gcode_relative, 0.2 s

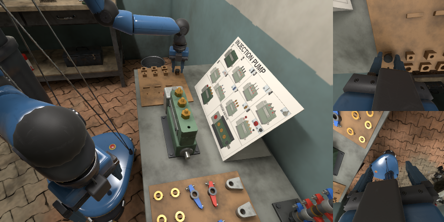R 333 -360 182, 0 0 -100, -50 -87 0, 94. L 499 336 39, 0 0 -100, -100 3 0, 35. Base. Camera 476 -474 590, -2 67 -74, 100 7 3

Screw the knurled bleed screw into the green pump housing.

T2 G91 G1 X0.0 Y0.0 Z-0.4
